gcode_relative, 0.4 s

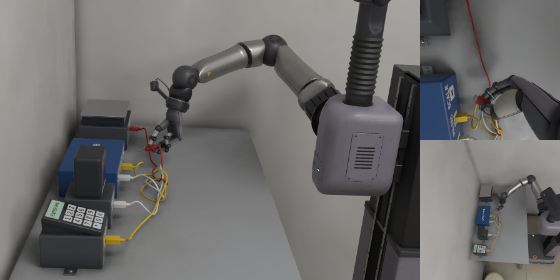R 518 -206 74, 67 51 -54, -47 -28 -84, 5, tips 13 28 104, 20 47 105, 5 46 105, -8 36 47. Base. Camera 495 1254 649, -8 -93 -35, -100 6 6

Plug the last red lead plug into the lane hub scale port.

G91 G1 X9.9 Y-5.0 Z-7.1 A6.3 B-10.4 C10.4 S0.0
